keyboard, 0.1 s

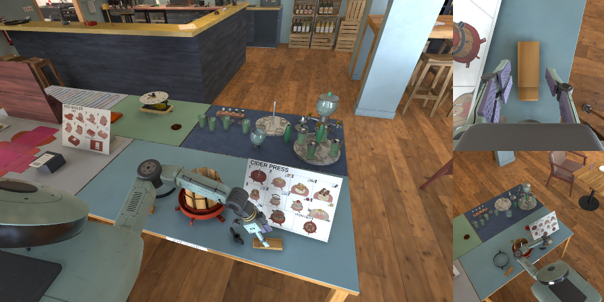R 128 888 554, 47 88 -5, -11 0 -99, 56. Base. Camera 952, -2 62 79, 100 4 0

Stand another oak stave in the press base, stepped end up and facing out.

> f12
